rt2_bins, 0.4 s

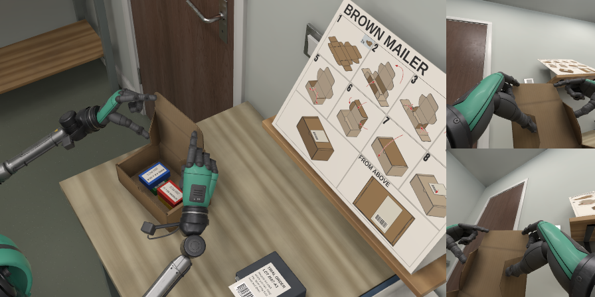R 598 -120 1004, 57 81 -14, 28 -4 96, 61, tips 18 -5 125, 15 99 125, 6 44 74, -10 40 66, -21 39 60. L 598 39 1010, 57 -81 -14, -29 -3 -96, 68, tips 17 12 123, 15 -99 125, 6 -44 74, -10 -40 66, -21 -39 59. Base. Camera 33 -893 2083, 44 51 -74, 75 -66 -1

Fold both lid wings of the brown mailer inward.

0 126 113 127 63 148 155 92 127 128 128 128 128 128 128 128 128 128 128 128 128 128 128 125 144 125 192 149 101 79 127 127 127 128 128 128 128 128 128 128 128 128 128 128 128 128 128 128
